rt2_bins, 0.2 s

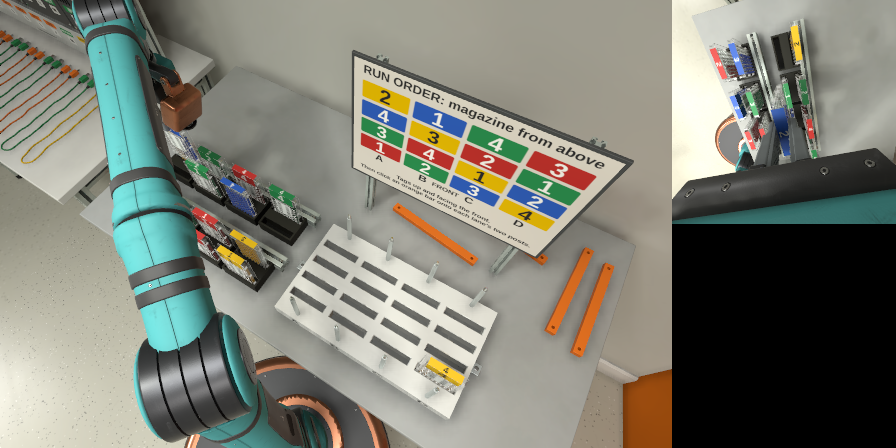R 404 518 293, 0 0 -100, 100 7 0, 13. Base. Camera 154 -116 905, 37 31 -88, 59 -81 -3

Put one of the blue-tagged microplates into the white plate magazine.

0 128 91 123 128 128 128 254 128 128 128
